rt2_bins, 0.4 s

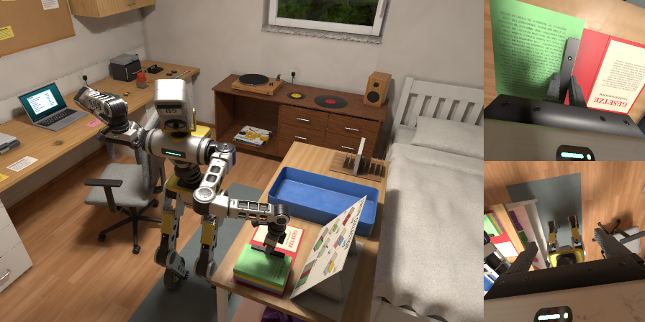R 332 -74 430, 0 0 -100, 0 -100 0, 110. L 287 492 79, -1 -18 -98, -100 7 0, 17. Base. Camera 1213 670 1138, -79 -25 -56, -31 95 1

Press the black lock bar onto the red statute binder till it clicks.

0 128 128 128 128 128 128 0 128 128 122 128 127 128 255 128 128 128
